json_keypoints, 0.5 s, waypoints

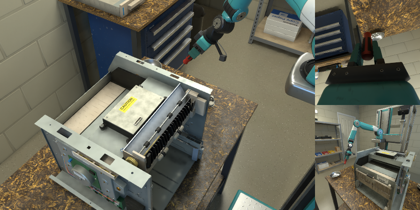R 717 -291 153, 51 14 -85, -5 99 13, 27. Camera 278 664 941, 38 -57 -73, -83 -55 0
{"arm": {"points": [656.5, -307.9, 255.4, 718.6, -314.5, 150.3, 716.2, -267.9, 156.5]}}

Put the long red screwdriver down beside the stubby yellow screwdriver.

{"arm": {"points": [643.0, -306.9, 244.5, 700.4, -311.5, 137.0, 698.1, -269.2, 142.5]}}
